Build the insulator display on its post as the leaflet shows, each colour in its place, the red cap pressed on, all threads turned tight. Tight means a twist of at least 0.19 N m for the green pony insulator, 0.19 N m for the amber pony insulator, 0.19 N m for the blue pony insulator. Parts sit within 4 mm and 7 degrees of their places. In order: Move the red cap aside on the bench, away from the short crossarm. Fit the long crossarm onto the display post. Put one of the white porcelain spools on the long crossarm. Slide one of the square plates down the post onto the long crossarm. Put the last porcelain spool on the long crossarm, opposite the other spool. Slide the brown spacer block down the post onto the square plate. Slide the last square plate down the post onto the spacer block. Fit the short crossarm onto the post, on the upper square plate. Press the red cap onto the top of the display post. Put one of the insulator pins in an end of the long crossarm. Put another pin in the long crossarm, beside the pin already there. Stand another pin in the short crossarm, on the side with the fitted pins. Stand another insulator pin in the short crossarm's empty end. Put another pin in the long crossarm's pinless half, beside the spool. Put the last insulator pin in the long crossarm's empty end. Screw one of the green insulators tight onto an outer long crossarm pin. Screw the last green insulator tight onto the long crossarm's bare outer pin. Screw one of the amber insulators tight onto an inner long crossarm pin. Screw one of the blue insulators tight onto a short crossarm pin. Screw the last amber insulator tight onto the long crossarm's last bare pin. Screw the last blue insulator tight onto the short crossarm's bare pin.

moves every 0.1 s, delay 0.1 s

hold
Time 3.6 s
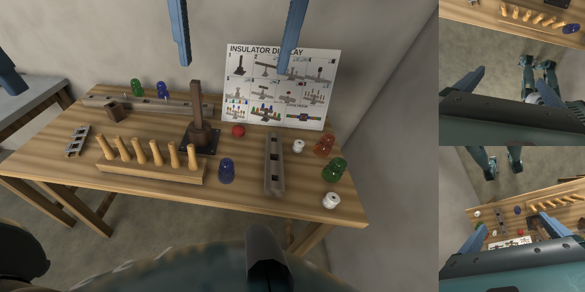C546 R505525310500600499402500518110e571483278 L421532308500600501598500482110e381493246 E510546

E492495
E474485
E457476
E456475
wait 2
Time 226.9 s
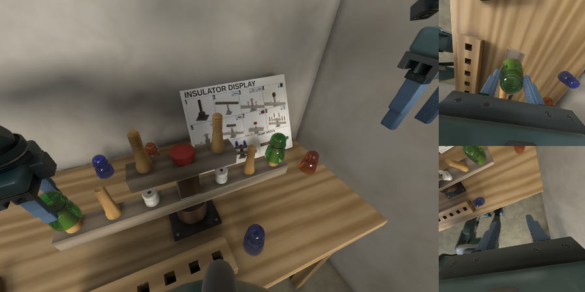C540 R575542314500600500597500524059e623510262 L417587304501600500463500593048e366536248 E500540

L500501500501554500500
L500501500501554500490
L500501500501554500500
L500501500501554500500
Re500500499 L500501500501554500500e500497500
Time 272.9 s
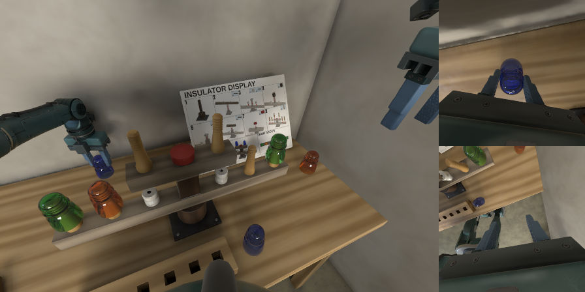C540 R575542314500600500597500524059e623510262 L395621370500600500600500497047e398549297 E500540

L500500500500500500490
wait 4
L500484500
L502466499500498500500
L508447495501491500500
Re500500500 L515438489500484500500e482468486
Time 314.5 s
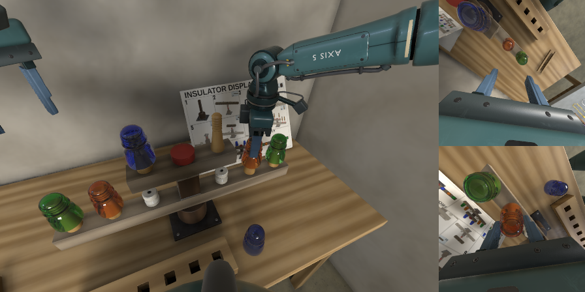C540 R523584347497600498483498401048e577505301 L425541314500600500440500420059e376516266 E500540

R501500501
hold
hold
R501500501501494499510
R501500501501485499508
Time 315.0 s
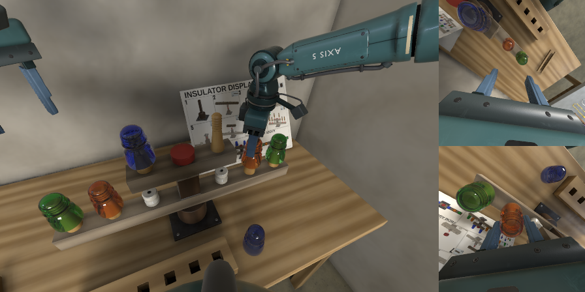C540 R523584347497600499465498406048e576504300 L425541314500600500440500420059e376516266 E500540

R501500501502470500500e503503501
R500501500502457500500
R500500500502449500500
R500500500501448500500
R500500500501448500500
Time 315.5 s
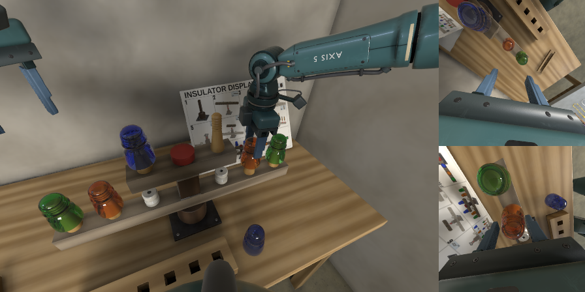C540 R523584348497600499531500405056e578507301 L425541314500600500440500420059e376516266 E500540

R499500499502448500500
R499500499502448500500
R500500500502448500500
R500501501501448500500e502507502
R500501500501448500500
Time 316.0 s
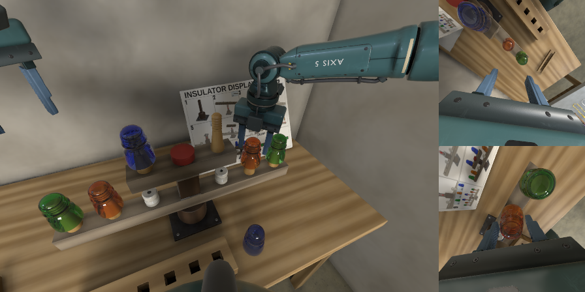C540 R523584348497600499595503467056e582512302 L425541314500600500440500420059e376516266 E500540

R500500500502448500500
R500500500502448500500
R500500500502448500500
R500500500501448500500
R500500500501448500500
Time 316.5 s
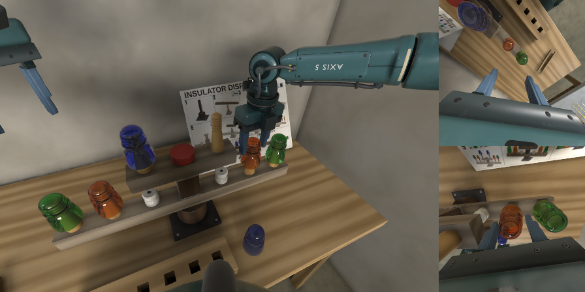C540 R523584348497600500583503556056e583516303 L425541314500600500440500420059e376516266 E500540

R500500500502448500500e502505501
R500500500502448500500
R500500500501452500500
R500501500501469500500
R500500500
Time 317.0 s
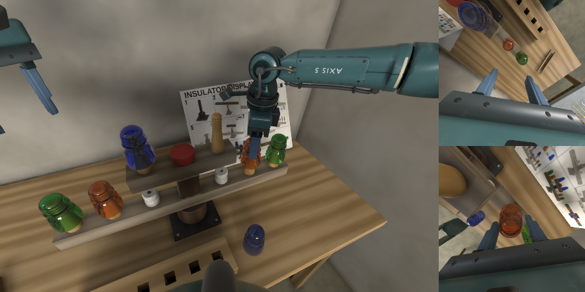C540 R523584348497600499509501600056e584520304 L425541314500600500440500420059e376516266 E500540

R500500499500498500500
hold
hold
R500500500500504500484
R500500500500511500500
R500500500499527500500
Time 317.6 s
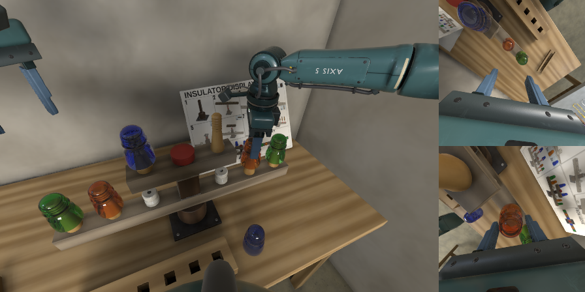C540 R523584347497600499506501600054e585521304 L425541314500600500440500420059e376516266 E500540

R500501501498543500500e497493499
R500501501498551500500
R500501500499552500500
R499501500499552500490
R499501500498553501500
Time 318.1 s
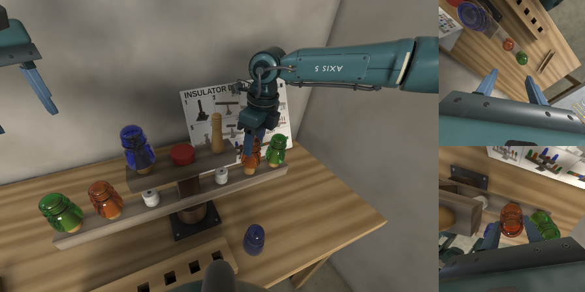C540 R523584348498600500570502572047e584518303 L425541314500600500440500420059e376516266 E500540

R499501501498553501500e496491498
R499501501498553501500
R499501501499553501500
R499501501499553501500
R500501501499552501500
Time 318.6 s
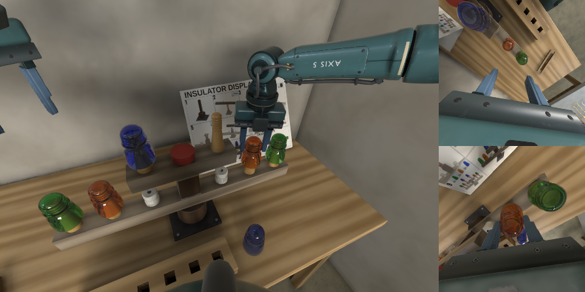C540 R523584348499600499599501486046e581513303 L425541314500600500440500420059e376516266 E500540

R500501501500552501500
R500501502500553501500
R500501502500553501500e495488496
R501501502500553500500
R501501502500553500500
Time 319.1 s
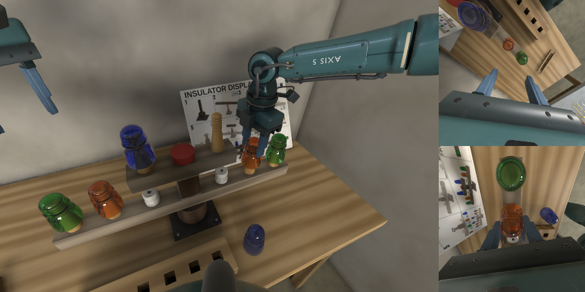C540 R523584347497600498547500412046e579509302 L425541314500600500440500420059e376516266 E500540

R501501502499553500500
R501501501499549500500
R501501501500531499500
R501501501500512499500
hold
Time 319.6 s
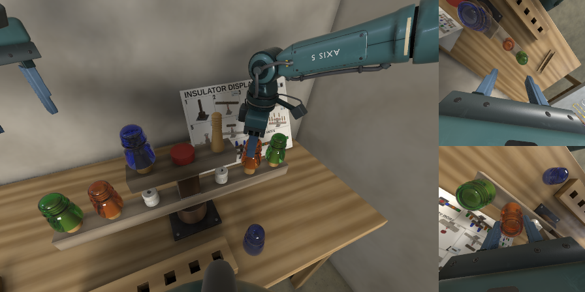C540 R523585348497600499467498406046e576504300 L425541314500600500440500420059e376516266 E500540

hold
R502501500501494500510
R502501500501485500500
R500500500501470500500
R499500500501457499500
